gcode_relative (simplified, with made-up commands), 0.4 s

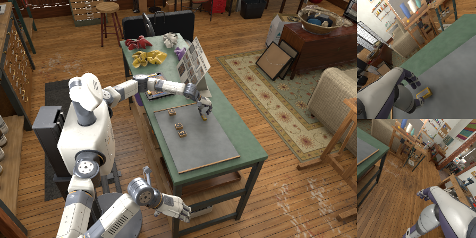R 402 -381 270, 0 0 -100, 100 0 0, 96, tips 15 -12 123, 21 106 124, 4 106 125, -13 107 122, -28 104 102. L 661 394 60, 0 0 -100, -97 -26 0, 29, tips 15 -25 125, 24 -68 125, 6 -69 125, -10 -40 66, -21 -39 60. Base. Camera 363 -861 1249, 7 71 -70, 100 -7 3

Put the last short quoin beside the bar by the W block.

T2 G91 G1 X0.7 Y1.8 Z-24.0 A0.0 B0.0 C0.0 S14.5
T2 M100 (thumb) 0.0 -8.3 0.0
T2 M100 (index) 0.7 8.1 -0.6
T2 M100 (middle) 0.0 7.4 0.1
